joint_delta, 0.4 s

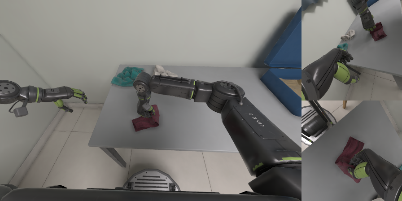R joints 77 7 -90 83 77 -89 -24, 432 2 819, 10 -62 -78, -13 77 -63, 3, tips 16 42 122, 21 60 125, 4 59 124, -12 56 122, -28 57 109. L joints 49 91 -60 104 128 -45 -57, 419 373 899, 12 -16 -98, -63 75 -20, 60, tips 15 -10 125, 21 -84 126, 4 -84 125, -12 -85 121, -28 -87 109. Torso joints 367. Base. Head 1 50. Camera 99 5 1331, 64 1 -77, 3 -100 0

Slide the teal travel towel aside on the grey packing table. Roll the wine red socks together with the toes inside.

R506431464446483462502497t500509496i500493498m500498499r500500500l500500500 L500500500500500500500501t500501500i500500500m500500500r500500500l500500500 B500500500
